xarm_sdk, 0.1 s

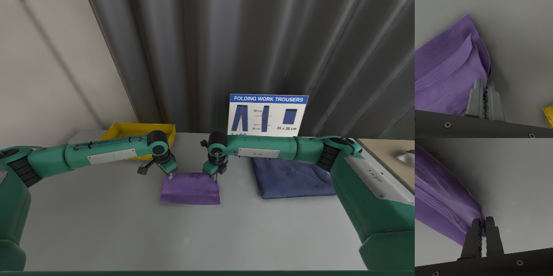R 493 -34 66, -2 2 -100, 71 -70 -3, 7. L 498 175 67, -3 -3 -100, 70 71 -4, 4. Base. Head 0 42. Camera 139 1 628, 74 0 -67, 0 -100 0
right.set_servo_cartesian([492.8, -33.6, 66.2, -178.4, 0.2, 45.5])
right.set_gripper_position(56)
left.set_servo_cartesian([498.1, 175.0, 67.0, -177.9, 0.0, 135.2])
left.set_gripper_position(28)
base.move(0.0, 0.0, 0.0)
head.move(-0.1, 42.0)

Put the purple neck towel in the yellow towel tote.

right.set_servo_cartesian([495.6, -34.9, 91.4, -179.0, 0.2, 45.5])
right.set_gripper_position(60)
left.set_servo_cartesian([501.0, 173.4, 92.1, -178.6, -0.1, 134.7])
left.set_gripper_position(14)
base.move(0.1, 0.0, 0.0)
